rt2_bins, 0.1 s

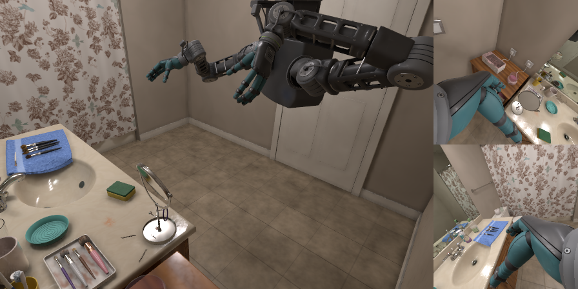R 565 -188 375, 64 43 -63, 55 -84 -2, 96, tips 15 -12 123, 21 106 124, 4 106 125, -13 107 122. L 385 348 486, 65 -32 -69, -10 -94 34, 96, tips 15 12 123, 21 -106 124, 4 -106 125, -13 -107 122. Base. Camera 644 1030 690, -26 -84 -48, -96 29 2

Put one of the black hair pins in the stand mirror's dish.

0 128 128 128 128 128 128 0 128 128 128 128 128 128 128 128 128 128 128 128 128 128 128 128 128 128 0 128 128 128 128 128 128 128 128 128 128 128 128 120 139 117
